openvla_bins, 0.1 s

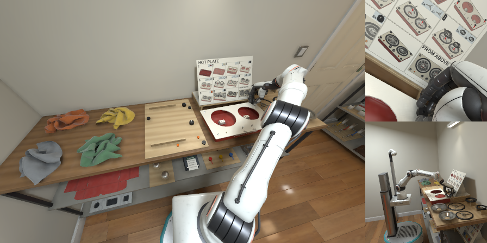R 520 -145 893, 0 71 70, -16 -70 70, 12, tips 21 50 176, 34 83 177, 8 83 177, -14 58 86, -30 57 77. Base. Head -5 45. Camera 622, 0 -71 -71

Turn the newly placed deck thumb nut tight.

128 128 128 128 142 141 1 128 128 128 128 128 128 128 128 128 128 128 127 128 128 128 128 128 128 128 128
